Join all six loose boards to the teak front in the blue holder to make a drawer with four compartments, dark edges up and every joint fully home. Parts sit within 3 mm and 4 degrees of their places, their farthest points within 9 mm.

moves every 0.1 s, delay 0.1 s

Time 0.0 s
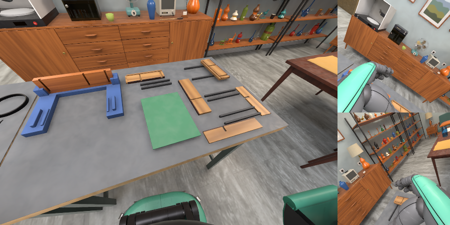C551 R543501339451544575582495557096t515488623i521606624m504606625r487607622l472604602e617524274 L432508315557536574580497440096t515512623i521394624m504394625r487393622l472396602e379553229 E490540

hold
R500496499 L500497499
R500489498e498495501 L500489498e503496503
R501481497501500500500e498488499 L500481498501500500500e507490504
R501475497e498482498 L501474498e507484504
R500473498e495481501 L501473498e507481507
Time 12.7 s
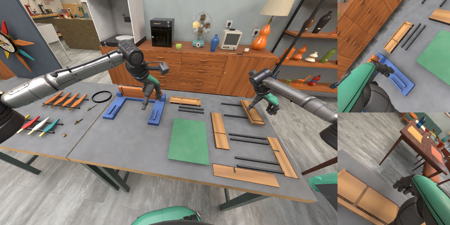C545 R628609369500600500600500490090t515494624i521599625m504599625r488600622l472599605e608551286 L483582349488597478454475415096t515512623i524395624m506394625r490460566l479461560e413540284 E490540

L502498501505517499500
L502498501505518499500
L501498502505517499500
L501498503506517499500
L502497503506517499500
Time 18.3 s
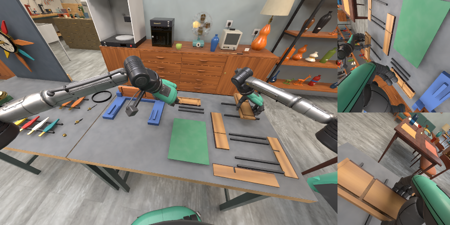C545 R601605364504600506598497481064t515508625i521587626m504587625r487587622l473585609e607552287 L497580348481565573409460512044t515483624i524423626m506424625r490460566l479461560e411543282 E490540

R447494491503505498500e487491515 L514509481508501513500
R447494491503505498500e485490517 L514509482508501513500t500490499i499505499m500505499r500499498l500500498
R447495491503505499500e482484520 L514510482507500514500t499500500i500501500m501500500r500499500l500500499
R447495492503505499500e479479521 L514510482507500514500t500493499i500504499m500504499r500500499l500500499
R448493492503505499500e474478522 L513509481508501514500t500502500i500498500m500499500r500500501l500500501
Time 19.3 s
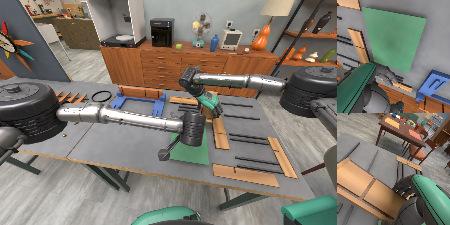C545 R545599355513598517593494463064t515508625i521587626m504587625r487587622l473585609e579534308 L511589329459524588441420495039t515480624i524426625m506426625r490460566l478461560e437540291 E490540

R449493491503505498500e454481511 L513509482508501513500e533509501
R448494491503504499500e451480508 L513510482507500513500e532517499
R448494491504504499500e448480504 L513510481507500514500e532521496
R449494491503505498500e446484500 L512511482508501514500e529522494
R449493491503505499500e448493496 L511509486508501513500e526519493
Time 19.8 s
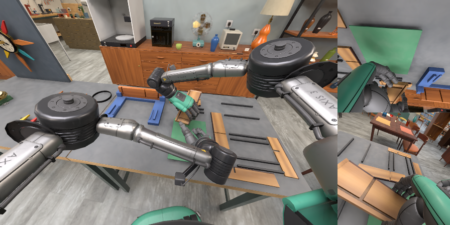C545 R518596350519596522589493454064t514508624i521587626m504587625r487588622l473585609e552525311 L518593320457500590463409482039t515480624i524426625m506426625r490460566l478461560e454549290 E490540

R449494490504505499500 L507508492507501513500e520518493
R449494489504504498500 L498503510506501510500e503517495
R453496487503504498500 L490499527504500505500e486514498
R469498479502503499500 L485496532501500502500e479513499
R487502472502502500500 L486495529e479514498
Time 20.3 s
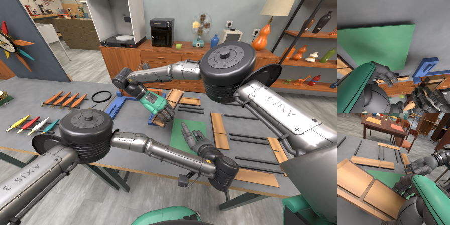C545 R494594343524594525584493447064t514508624i521587626m504587625r487588622l473585609e530528307 L516594327459486590476406474039t515480624i524426625m506426625r490460566l478461560e455557288 E490540

R502502474t503534494m500489499 L491496522e483514496
R508502480 L494497516e488511496
R506501489 L497498509e494506498
L498500503
hold
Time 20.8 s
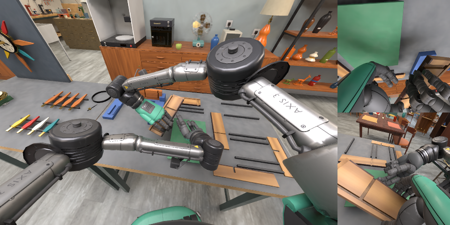C545 R495595334524594526584494446064t515508624i521587625m504587625r487588622l473585609e534526308 L513593334459486590476406475039t515480624i524426625m506426625r490460566l478461560e449562286 E490540

R500499500
L500499501t500498500i500502500m500502500
L496498508t500496500i500505500m500504500e495504498
L492496515e490508496
L490497518t500496500i500504500m500504500e490510495
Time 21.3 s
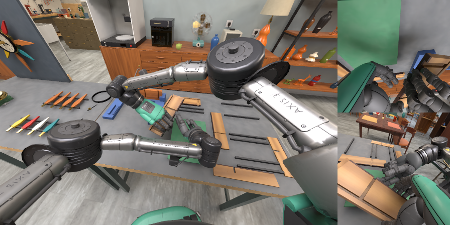C545 R495595334524594526584494446064t515508624i521587625m504587625r487588622l473585609e534526308 L511592338459486590476406475032t515477624i524430625m506429625r490460566l478461560e447563286 E490540

L491497517i500501500m500501500e491510496
L493498514t501488498i499505499m500505499r500500498l501500498e493505498
L495498511t501500500i500501500m501500500r500501500l501500500e495500500
L498498506t501492498i500505499m500504499r500500499l501500499
Lt499505501i501498501m500499501r500500501l500500501
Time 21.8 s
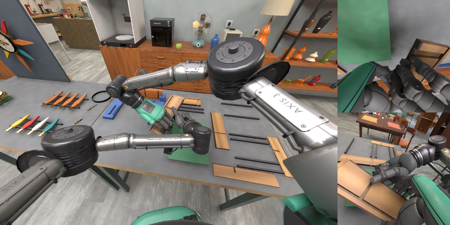C545 R495595334524594526584494446064t515508624i521587625m504587625r487588622l473585609e534526308 L508591345459486590476406475023t516471623i523434625m506433624r490460565l479461559e444565285 E490540

hold
hold
Lt500499501i500503500m500502500
Lt500496500i500506500m500505500
Lt500495500i500506500
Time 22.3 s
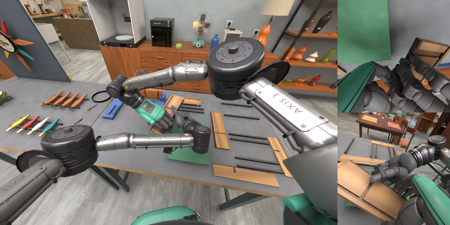C545 R495595334524594526584494446064t515508624i521587625m504587625r487588622l473585609e534526308 L508591345459486590476406475022t515472624i524435626m506434625r490460566l479461560e444565285 E490540

Lt500495500i500506500m500505500
Lt500496500i500506500m500505500
Lt500496500i500506500m500505500
Lt500496500i500506500m500505500
Lt500496500i500502499m500505500
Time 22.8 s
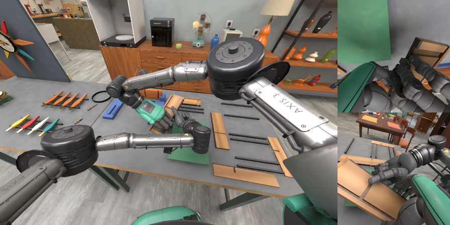C545 R495595334524594526584494446064t515508624i521587625m504587625r487588622l473585609e534526308 L508591345459486590476406475010t515467625i524442626m506442625r490460566l479461560e444565285 E490540

Lt500501500m500505500
Lt500492498i499506498m500503499
Lt502479492i497513496m499508495r500500498l500500498
Lt504467486i496517494m499512492r500500497l501500497
Rt501534494 Lt504466483i496518492m499514491
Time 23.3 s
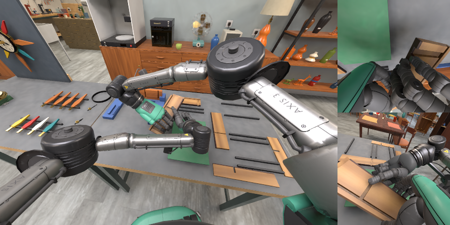C545 R495595334524594526584494446064t515508624i521587625m504587625r487587622l473585609e534526308 L508591344459486590476406475005t516464624i524444626m506444625r490460564l479461558e444565285 E490540

Lt502468485i496519492m499515492r500500497l501499497
Lt502469485r500500497
Ll500500498
Lr500500497l500500498
hold
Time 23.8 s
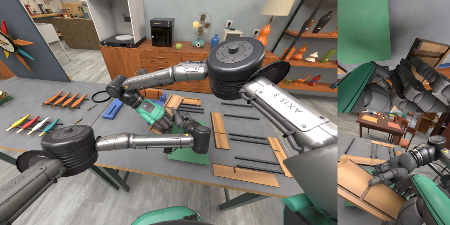C545 R495595334524594526584494446064t514508624i521587625m504587625r487588622l473585609e534526308 L508591344459486590476406475004t518465624i529446626m502445624r490460560l479460555e444565285 E490540

Lt500468484i490518491r500499497l500499498
L499499500
hold
Li491519491m503514492r500499498l500499498
hold
hold
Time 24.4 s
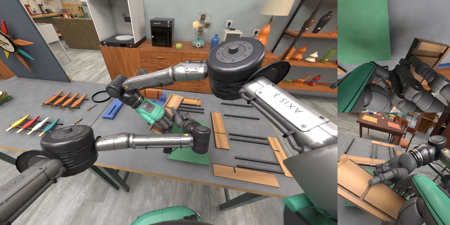C545 R495595335524594526584494446064t515508624i521587625m504587625r488588622l473585609e534526308 L508591344459486590476406475004t516464624i524445626m501445624r490459557l478459551e444565285 E490540

L500499500m504516491r499498499
Ll501501504
hold
Lm498517490l501502504
Ll502502502
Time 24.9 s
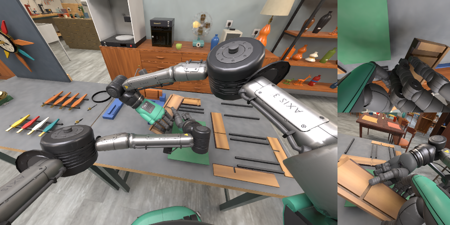C545 R495595334524594526584494446064t515508624i521587625m504587625r488588622l473585609e534526308 L508591344459486590476406475004t516464624i523445626m508445624r490457556l479460554e444565285 E490540

Ll502502502
Ll502502502
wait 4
Rt500518499i500491500m500495500r500498500
Rt501500500i500499500m500499500r500499500
Rt500499500i500501500m500501500r500501500l500501500
Rt499499500i500502500m500502500r500502500l500502500
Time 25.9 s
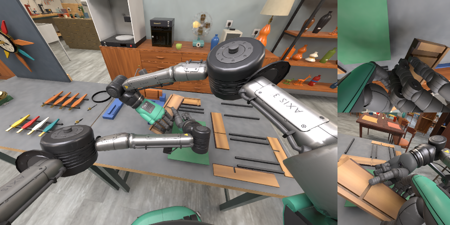C545 R495595334524594526584494446067t516506625i521587625m504588625r488588622l473585609e534526308 L508591344459486590476406475004t515464624i523445626m506445624r490457556l480463557e444565285 E490540

Rt499499500i500502500m500503500r500503500
Rt499498500i500503500m500503500r500504500l500503500
Rt500491500i500508500m500508500r500508500l500507498
Rt500489500i500509501m500510500r500510500l500510497
Rt500492500i500507500m500507500r500507500
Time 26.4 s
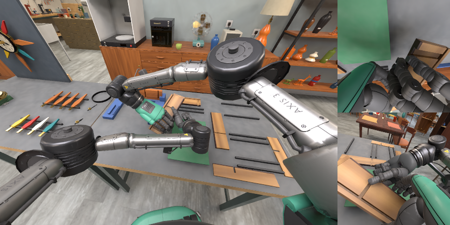C545 R495595334524594526584494446080t515500625i521594626m504594626r487595622l473591608e534526308 L508591344459486590476406475004t515464624i523445626m506445624r490457556l480463557e444565285 E490540

Rl500505498
Ri500500499l500503499
Ri500502499
R499494498
R496484495i500504498e496488498
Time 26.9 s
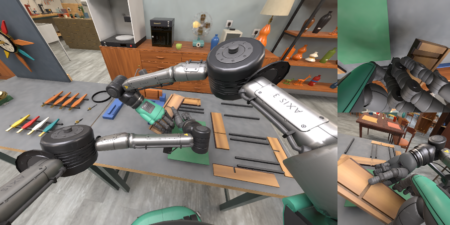C545 R495595334524594526584494446088t515494625i521595627m504599626r487600622l472599605e534526308 L508591344459486590476406475004t515464624i523445626m506445624r490457556l480463557e444565285 E490540

R493472492i500504498e495475494
R490463489i500504498e491467490 Le499499500
R489457488i500504498e490462486
R489454487i500504498e488460482
R502460491i500504498e500464486
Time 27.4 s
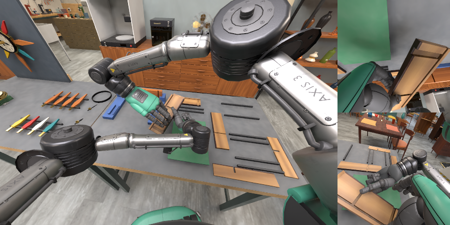C545 R490574329524594526584494446088t515494625i521595627m504599626r487600622l472599605e530508302 L508591344459486590476406475004t515464624i523445626m506445624r490457556l480463557e444565285 E490540

R523474497i500504498e521473495
R540487504i500504498e535480501
R548495508i500504498e540483501
R550498509i500505498
R550499508
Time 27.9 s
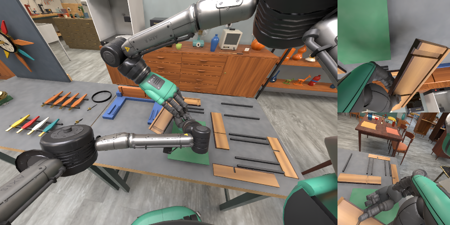C545 R507567330523594526584494446088t515494625i520594627m504599626r487600622l472599605e542498300 L508591344459486590476406475004t515464624i523445626m506445624r490457556l480463557e443565285 E490540

R549500508i501505498 L498498501499500499500
R549500509i501504498 L496497505497500495500
R545500508i501504498 L494496509495500491500
R540499507i500504498e530496493 L492496512493500488500
R532499506i500504498e523496493 L491495514492499486500
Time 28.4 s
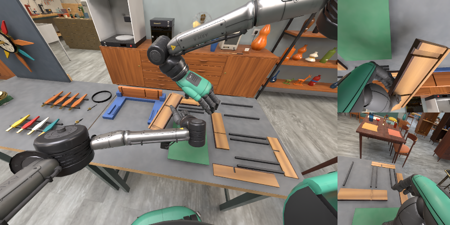C545 R535567335523594526584494446088t515494625i521595627m504599626r487600622l472599605e568494298 L505590348458497591465408481004t515464624i523445626m506445624r490457556l480463557e439565284 E490540

R524499504i500504498 L490494516491499485500
R516500502i500504498 L489494516491499485500
Ri500504498 L489494516491500485500
Ri500504498 L489494516491500485500
Ri500504498 L488494516491499485500
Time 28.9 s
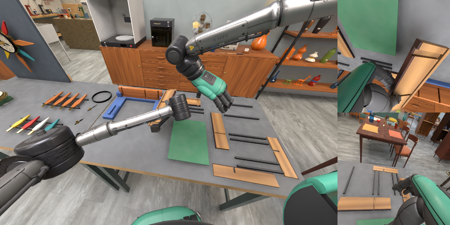C545 R542567336524594526584494446088t515494625i521594627m504599626r487600622l472599605e574494297 L500589357460525588441419496004t515464624i523445626m506445624r490457556l480463557e432565283 E490540

Ri500505498 L489494516491499485500
Ri500505498 L489494517491500485500
L489494516492500484500
L488494516492499484500
L488494516491499485500
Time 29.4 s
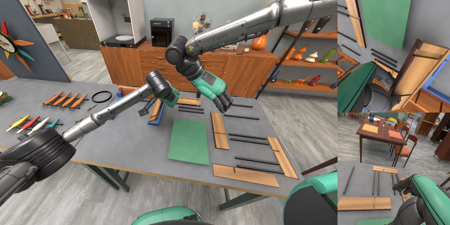C545 R542567336524594526584494446088t515494625i520595627m504599626r487600622l472599605e574494297 L494587365469549581420440506004t515464624i523445626m506445624r490457556l480463557e427566282 E490540

L488494517491499485500
L488494517492499485500
L488494516492499485500
L488494516491500485500
L489495517491500484500
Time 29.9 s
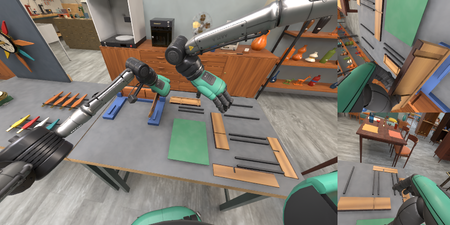C545 R542567336524594526584494446088t515494625i520595627m504599626r487600622l472599605e574494297 L489585373483567572408464512004t515464624i523445626m506445624r490457556l480463557e426565282 E490540

L489495517492499485500
L488496516492499485500
L488497515492499486500
L490499513493499488500
L493504510495500491500
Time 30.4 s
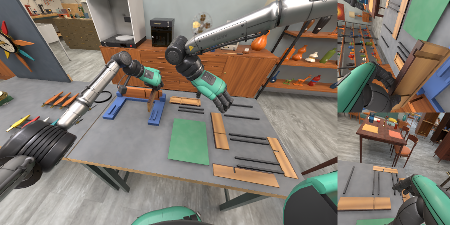C545 R542567336524594526584494446088t515494625i520595627m504599626r487600622l472599605e574494297 L483584382503580560401493515004t514464624i523445626m506445624r490457556l480463557e429562284 E490540

L496512505497500495500
L498512502
L500506500
hold
L500499499500500500500
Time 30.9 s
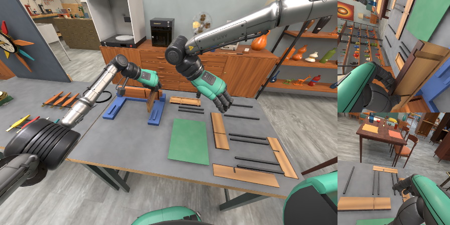C545 R542567336524594526584494446088t515494625i520595627m504599626r487600622l472599605e574494297 L482588384508582557401500515004t514464624i523445626m506445624r490457556l480463557e432561285 E490540

hold
L500501499499500499500
L502505498496501499500
L503508498495501499500
L502508499497501499500
